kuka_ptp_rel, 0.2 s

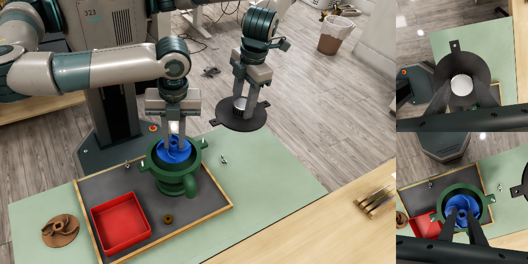R joints 99 13 -87 82 -82 96 -83, 640 -3 191, 0 0 -100, 45 89 0, 26. L joints 112 39 -102 96 -73 90 142, 624 227 214, 0 0 -100, 100 -5 0, 54. Torso joints 585. Base. Camera 1121 -231 781, -59 37 -72, 49 87 5

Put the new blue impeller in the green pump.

R: PTP_REL {A1 -0.35, A2 -0.17, A3 -0.20, A4 -0.23, A5 -0.22, A6 -0.13, A7 -0.29}
R: GRIP(17.1)
L: GRIP(43.8)
